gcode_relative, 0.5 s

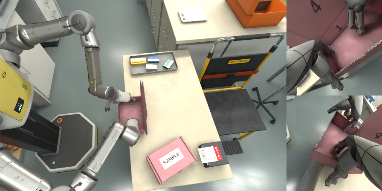R 635 -152 783, 1 -10 -99, 13 99 -10, 99, tips 9 -10 133, 25 112 135, 6 97 136, -11 43 73. L 598 36 803, -18 25 -95, -98 -1 18, 104, tips 9 10 133, 26 -111 135, 7 -110 135, -10 -44 73. Base. Camera 671 -430 1728, 6 48 -88, 99 -12 0

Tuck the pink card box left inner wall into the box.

T1 G91 G1 X0.1 Y-0.4 Z-0.2 A0.0 B0.0 C0.0 S103.7
T1 M100 (middle) 0.9 24.2 -2.3
T1 M100 (ring) 0.1 0.8 -2.7
T2 M100 (middle) -1.2 -4.2 -0.5
T2 M100 (ring) -0.8 1.0 -1.6
